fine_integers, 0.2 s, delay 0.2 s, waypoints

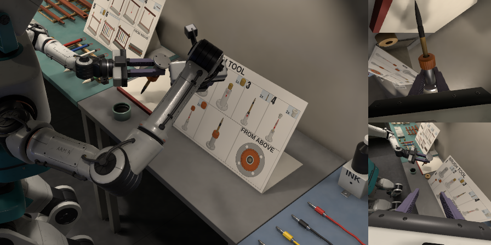R 493 -243 341, 16 65 -74, 97 -24 0, 70. L 558 132 161, 96 -28 -7, 28 91 31, 29. Camera 51 -1197 1075, 32 71 -63, 91 -41 0
49309,-24309,34106,-20366,-15869,-7792,7004,55778,13243,16139,4790,15708,235,2885

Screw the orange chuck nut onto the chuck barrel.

49315,-24282,34084,-20402,-15870,-7741,7004,56061,13381,15306,4791,15695,240,8
